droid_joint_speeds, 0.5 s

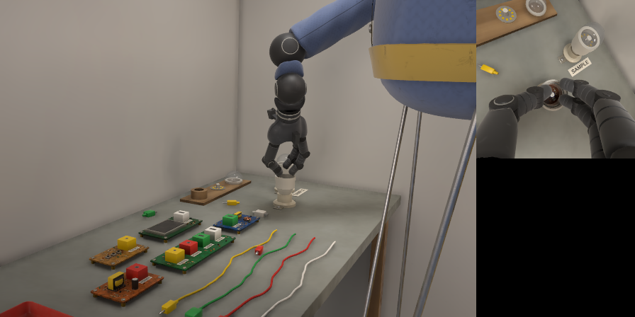R joints 4 87 -40 116 -62 -47 -112, 446 -739 109, 14 -48 -87, -71 -66 25, 12, tips 0 -18 177, 15 16 178, -15 17 178. Torso joints 900. Base. Camera 137 569 408, 32 -93 -20, -94 -33 2

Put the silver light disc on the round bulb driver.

[0.06, 0.01, 0.08, -0.08, -0.01, 0.15, 0.56, 0.91, 0.000, -0.003, 0.000, 0.000, 0.000, 0.000, 0.000, 0.000, 0.000, 0.000, 0.000, 0.000, 0.000]
